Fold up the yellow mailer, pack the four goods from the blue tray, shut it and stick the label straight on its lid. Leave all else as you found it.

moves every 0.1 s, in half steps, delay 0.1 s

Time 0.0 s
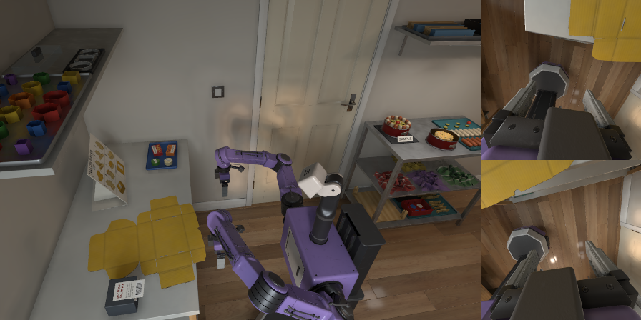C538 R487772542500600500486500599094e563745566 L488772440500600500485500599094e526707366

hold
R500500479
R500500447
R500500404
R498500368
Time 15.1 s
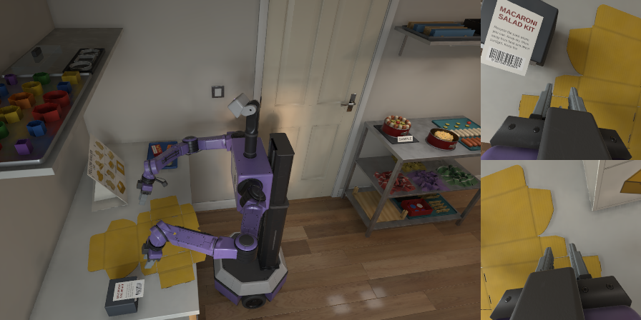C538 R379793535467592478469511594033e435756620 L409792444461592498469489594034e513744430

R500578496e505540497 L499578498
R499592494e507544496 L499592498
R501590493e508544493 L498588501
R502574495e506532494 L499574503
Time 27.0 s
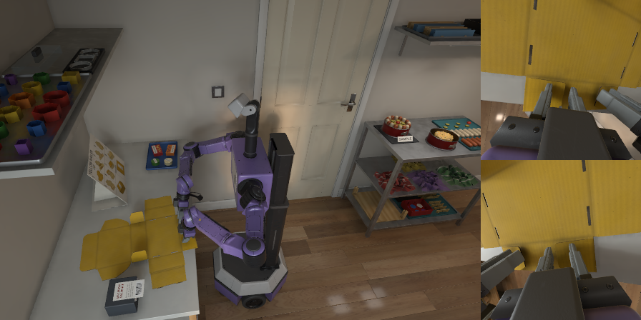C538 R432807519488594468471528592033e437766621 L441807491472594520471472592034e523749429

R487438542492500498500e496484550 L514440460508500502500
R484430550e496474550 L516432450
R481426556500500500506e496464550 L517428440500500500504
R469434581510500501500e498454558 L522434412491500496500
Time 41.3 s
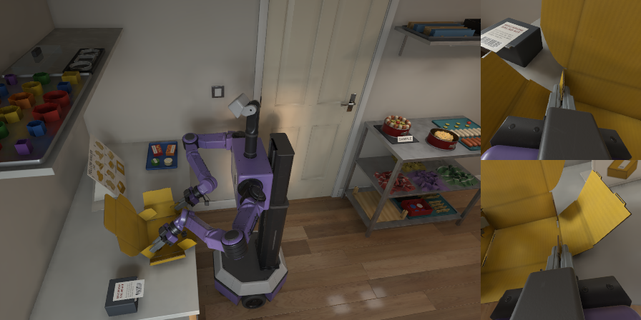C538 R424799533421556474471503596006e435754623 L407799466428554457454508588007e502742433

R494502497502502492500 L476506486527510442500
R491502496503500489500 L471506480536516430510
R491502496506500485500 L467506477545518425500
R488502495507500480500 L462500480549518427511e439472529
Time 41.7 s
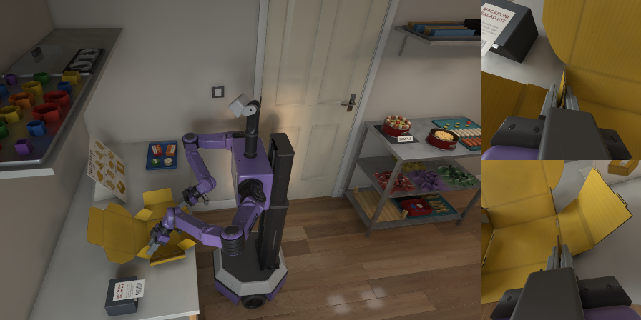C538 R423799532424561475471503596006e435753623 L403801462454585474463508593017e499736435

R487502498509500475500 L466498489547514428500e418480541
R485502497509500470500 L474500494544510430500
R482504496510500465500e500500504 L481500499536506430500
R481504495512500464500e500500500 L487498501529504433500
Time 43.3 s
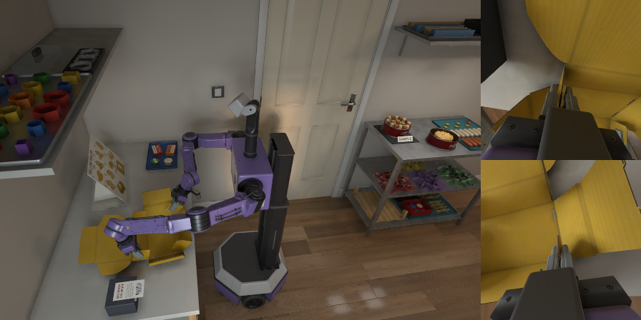C538 R418800531449585484473502596006e435752623 L397800460528595512470497595007e465737459

hold
hold
L501502502
R498502501504498491500 L505498502496500509500
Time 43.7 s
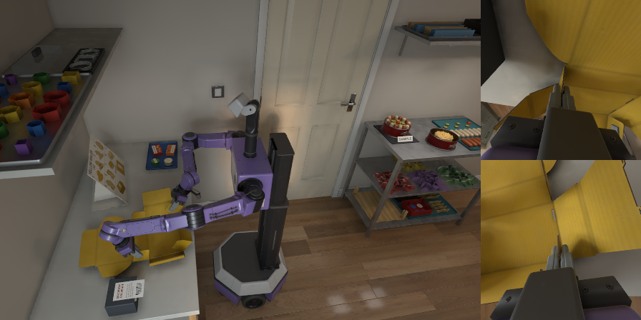C538 R418800531450585484473502596006e435752623 L396801460535593515469497595007e459742467

R494504501507498480500 L509496504492500523500
R488508500510498469500 L519492505486500537500
R485510497513498461500e502506478 L526490506484500550500e616448388
R481512495516500455500e501508465 L533490509480500563500e638468385
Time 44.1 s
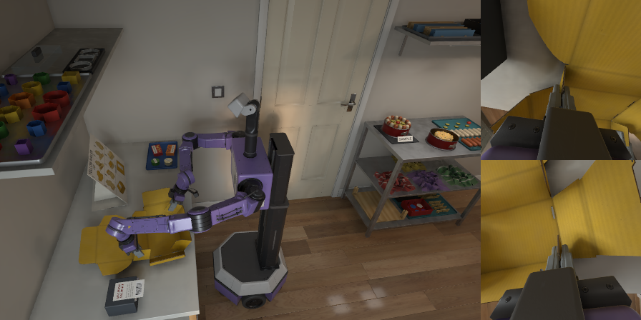C538 R417800531460591487472502596006e435751622 L398800460521597509469498595007e467735457

R480516493518500449500e503508452 L537492514477502574500e655490392
R479518491518502446500e507506439 L539496517476504580500e652518407
R479522491521502443500e512506427 L541504521476504577500
R482520492517502445500e514504422 L538510520477504574500
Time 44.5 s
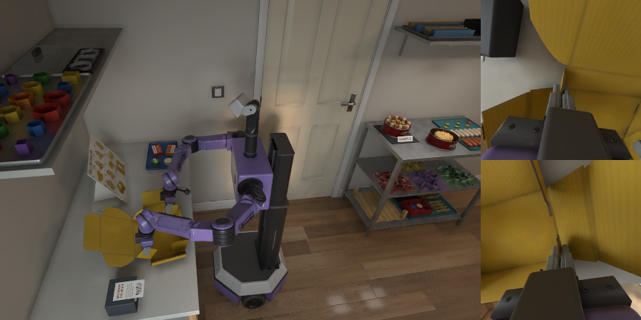C538 R414803530489599496471501596006e435753616 L404798461478597494470499595007e491732439

R484518493515502453500e516508422 L535518517479502569500
R490516494512502464500e517506436 L533524514479502566500
R493512495509500475500 L530528513479502564500
R495508496506500485500 L526532511479502562500
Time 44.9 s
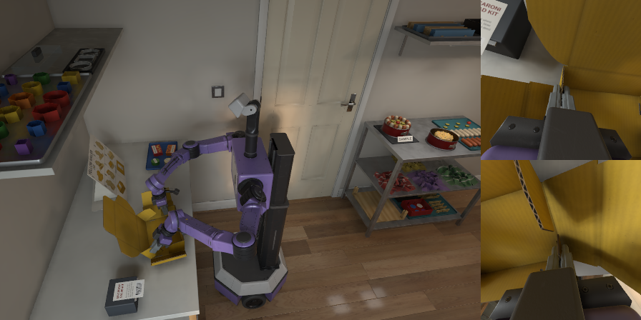C538 R412805529515599504472500596006e438754604 L410798464441578483471499596007e511742431

L520534507481500556500
R496502502 L512530509487500542500
R494500510500502500500 L502522512
R492500523 L494516522497504506500
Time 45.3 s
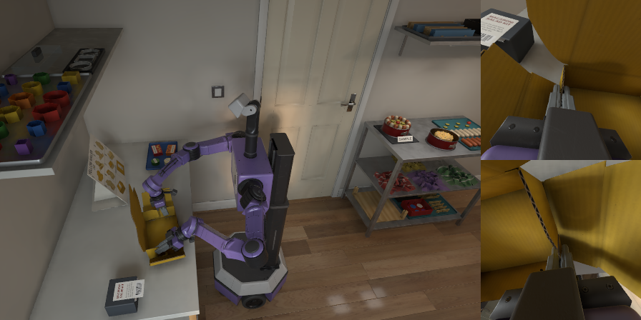C538 R412806529519598506472500596006e439754600 L413801466419553476472500596007e522750429

R489500538500504500500 L483512535
R486500553500504500500 L475512550497506499500
R480500568500506500500e484504566 L469512563499506498500
R478500581500506500500e485504581 L465512577499508498500
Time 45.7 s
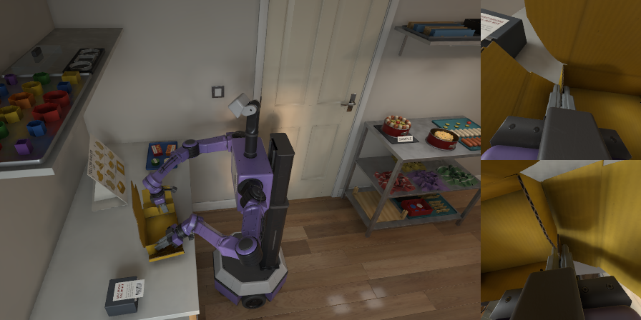C538 R410806537519598505475500597006e437754609 L410801474418553478474500597007e512746430

R477500590500506500500e487504585 L461512586499508498500
R475500596500506500500e491502587 L458512594497508499500
R473500600500506500500e497500589 L456512598498508501500
R474500597502506499500e503504583 L456512595498510501500
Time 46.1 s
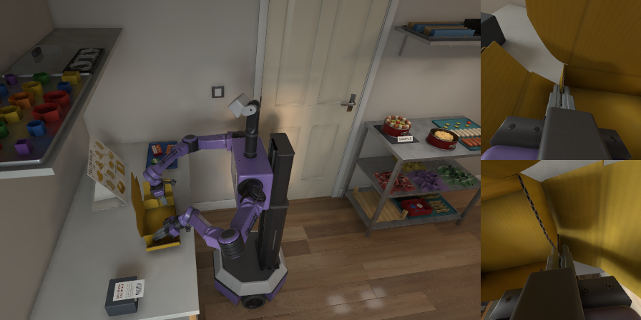C538 R407806550519598504478500598006e435754620 L405801487418553481477500597007e499741434

R476500593502506499500 L459512591
R479500582502506499500 L463512582498508501500
R481502572500506500500 L466512571498508501500
R485502556 L474512556
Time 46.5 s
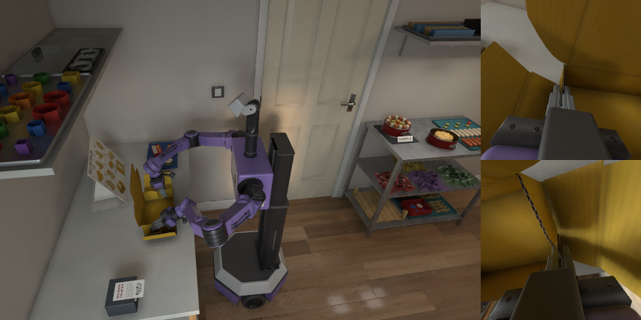C538 R403806566519598503483500599006e436754636 L398801503417553485482499598007e480737444

R488500541 L478512539
R493500524502500499500 L486512524498504501500
hold
R496500505
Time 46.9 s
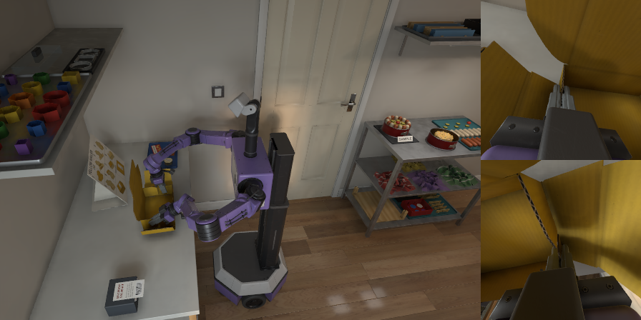C538 R401806571519598503484500599006e437754640 L396801509416553487484499599007e476736448

hold
hold
R498500501500500500515
hold
hold
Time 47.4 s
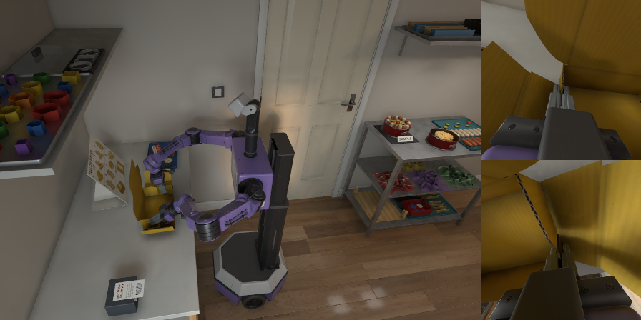C538 R401806572519598503484500599022e437754640 L396801509416553487484499599007e476736448

hold
R499496498500498500500e501504502
R499472498497496511500e503498514
R500442500495496523506
R496412514489496538500
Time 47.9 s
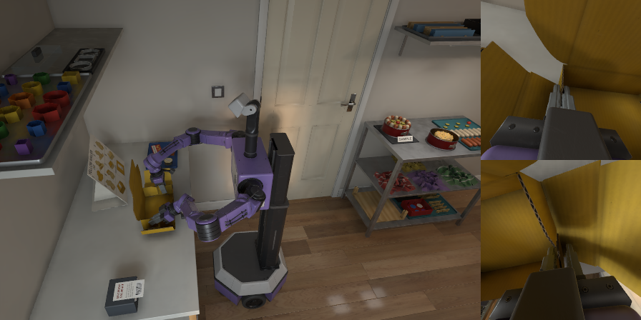C538 R401803572515599503483500599021e437753642 L396801509416553487484499599007e476736448

R489398534483496544510e525470582
R474404565475498541500e541488608
R460418593469502535507e557508619 Le496508502
R451432614465504528500e570516622
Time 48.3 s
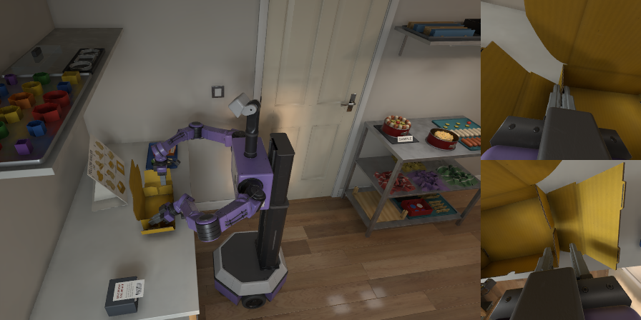C538 R400789576494600494481504598035e441749653 L396801509416553487484499599007e476736448

R449442622463504525506e581522617 Le497510499
R451464626458504514500e591524610
R458490622451502502500e591530594
R470538599450500491500
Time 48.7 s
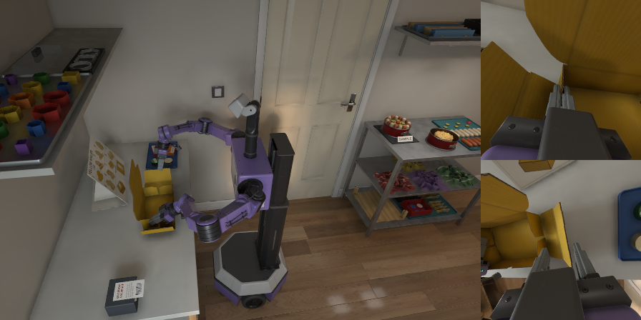C538 R391778598479593470481526595048e457754676 L396801509416553487484499599007e476737447

R479574566453498489500
R489590526466498492500 L496512497
R496586502478500494503
R501558490
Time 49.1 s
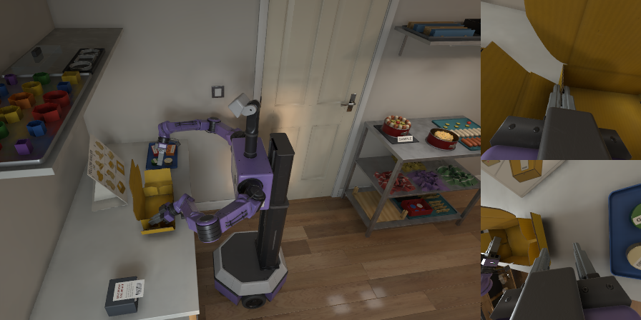C538 R388789609484584448482550585048e466759683 L396801509416553487484499599007e476737447

hold
hold
R499504498500500500500
hold
